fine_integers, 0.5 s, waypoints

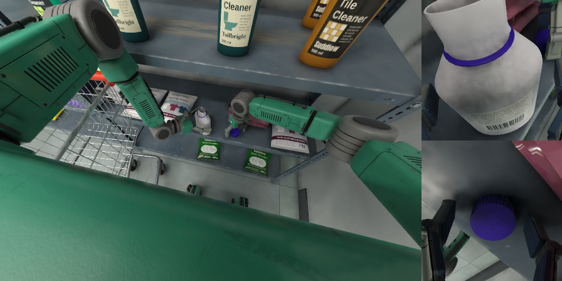R 508 -21 18, 0 0 -100, 56 -83 0, 78. L 506 142 76, 65 -68 -34, -72 -69 0, 116. Base. Camera 107 16 640, 46 11 -88, 22 -97 0
50834,-2071,1786,30013,9273,-58,7781,50603,14185,7561,20776,-8881,14530,11598,0,0,0

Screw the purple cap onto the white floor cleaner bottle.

50929,-2032,1603,30017,9246,7,7777,50706,14079,7643,20800,-8867,14527,11600,2,-4,-1
